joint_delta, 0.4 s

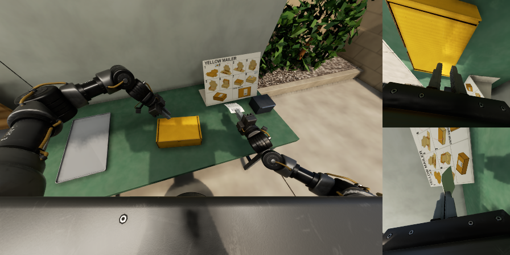R joints 14 45 -53 113 31 -25 126, 577 -251 172, 96 24 -12, -12 -2 -99, 0. L joints 74 32 -81 86 -64 4 55, 573 127 151, 4 -50 -86, 100 8 0, 19. Torso joints 795. Base. Head 0 56. Camera 121 0 699, 56 0 -83, 0 -100 0

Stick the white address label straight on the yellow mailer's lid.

R470325456534634448262499 L498502501501502497503500
